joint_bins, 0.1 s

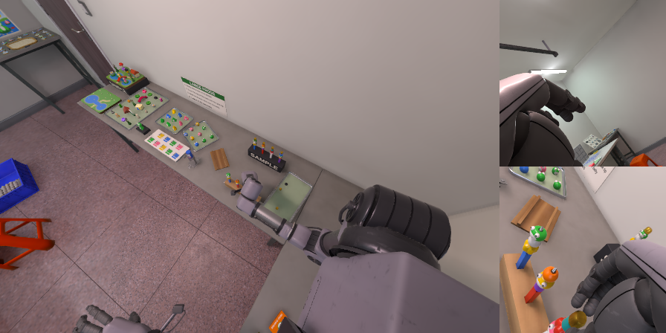R joints -8 0 97 -30 -66 55, 410 -344 162, -1 0 -100, 66 -75 -1, 20, tips 14 30 124, 22 65 125, 5 65 125, -11 40 66, -27 38 59. L joints -26 8 136 136 32 -134, 443 258 384, 75 26 -61, -59 -16 -79, 96, tips 15 12 123, 26 -105 124, 5 -106 125, -16 -106 122, -40 -102 103. Torso joints 666. Base. Camera 197 -55 983, 28 -42 -87, -83 -55 0

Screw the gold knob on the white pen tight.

123 140 135 162 138 86 54 128 128 128 128 128 128 128 128 128 128 128 128 128 128 128 128 128 128 128 128 128 255 128 128 128 128 128 128 128 128 128 128 128 128 128 128 128 128 128 128 128
